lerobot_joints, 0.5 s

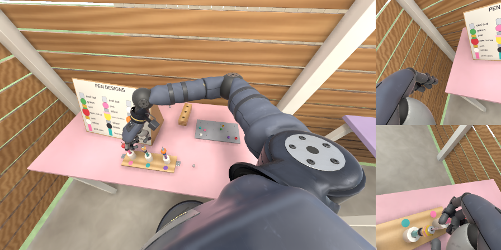R joints 76 33 -85 105 90 -63 -22, 449 -27 142, -2 -13 -99, 0 99 -13, 14, tips 17 27 107, 17 67 108, 7 44 74, -10 40 66, -22 41 58. L joints 102 76 -60 116 87 -98 38, 444 354 442, 0 0 -100, -100 0 0, 96, tips 15 12 123, 21 -106 124, 4 -106 125, -13 -107 122, -28 -104 102. Torso joints 720. Base. Head -34 52. Camera 112 -42 625, 51 -35 -79, -56 -83 0
{"right_j1.pos": 76.1, "right_j2.pos": 33.5, "right_j3.pos": -85.4, "right_j4.pos": 104.7, "right_j5.pos": 89.8, "right_j6.pos": -62.8, "right_j7.pos": -21.8, "right_grip.pos": 14, "right_thumb_x.pos": 17.1, "right_thumb_y.pos": 26.6, "right_thumb_z.pos": 106.6, "right_index_x.pos": 17.5, "right_index_y.pos": 67.2, "right_index_z.pos": 108.0, "right_middle_x.pos": 6.5, "right_middle_y.pos": 43.7, "right_middle_z.pos": 73.6, "right_ring_x.pos": -10.2, "right_ring_y.pos": 40.3, "right_ring_z.pos": 65.7, "right_little_x.pos": -22.1, "right_little_y.pos": 40.5, "right_little_z.pos": 57.9, "left_j1.pos": 102.3, "left_j2.pos": 76.2, "left_j3.pos": -60.0, "left_j4.pos": 115.7, "left_j5.pos": 87.4, "left_j6.pos": -97.8, "left_j7.pos": 37.9, "left_grip.pos": 100, "left_thumb_x.pos": 15.1, "left_thumb_y.pos": 12.0, "left_thumb_z.pos": 123.1, "left_index_x.pos": 21.1, "left_index_y.pos": -105.7, "left_index_z.pos": 124.2, "left_middle_x.pos": 4.0, "left_middle_y.pos": -106.2, "left_middle_z.pos": 125.3, "left_ring_x.pos": -12.5, "left_ring_y.pos": -106.9, "left_ring_z.pos": 121.5, "left_little_x.pos": -28.1, "left_little_y.pos": -104.4, "left_little_z.pos": 102.2, "t1.pos": 720.3, "forward.pos": 0.0, "left.pos": 0.0, "turn_left.pos": 0.0, "pan.pos": -34.1, "tilt.pos": 51.8}

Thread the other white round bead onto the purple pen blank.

{"right_j1.pos": 72.4, "right_j2.pos": 46.3, "right_j3.pos": -84.1, "right_j4.pos": 103.7, "right_j5.pos": 95.1, "right_j6.pos": -59.8, "right_j7.pos": -35.7, "right_grip.pos": 15, "right_thumb_x.pos": 17.1, "right_thumb_y.pos": 26.7, "right_thumb_z.pos": 106.6, "right_index_x.pos": 17.4, "right_index_y.pos": 67.3, "right_index_z.pos": 108.0, "right_middle_x.pos": 6.5, "right_middle_y.pos": 43.5, "right_middle_z.pos": 73.3, "right_ring_x.pos": -10.3, "right_ring_y.pos": 40.1, "right_ring_z.pos": 65.1, "right_little_x.pos": -21.2, "right_little_y.pos": 39.5, "right_little_z.pos": 58.9, "left_j1.pos": 102.1, "left_j2.pos": 76.4, "left_j3.pos": -60.0, "left_j4.pos": 115.7, "left_j5.pos": 87.4, "left_j6.pos": -97.6, "left_j7.pos": 37.8, "left_grip.pos": 100, "left_thumb_x.pos": 15.1, "left_thumb_y.pos": 12.0, "left_thumb_z.pos": 123.1, "left_index_x.pos": 21.1, "left_index_y.pos": -105.7, "left_index_z.pos": 124.2, "left_middle_x.pos": 4.0, "left_middle_y.pos": -106.2, "left_middle_z.pos": 125.3, "left_ring_x.pos": -12.5, "left_ring_y.pos": -106.9, "left_ring_z.pos": 121.5, "left_little_x.pos": -28.1, "left_little_y.pos": -104.4, "left_little_z.pos": 102.2, "t1.pos": 721.1, "forward.pos": 0.0, "left.pos": -0.1, "turn_left.pos": 0.0, "pan.pos": -34.1, "tilt.pos": 51.8}
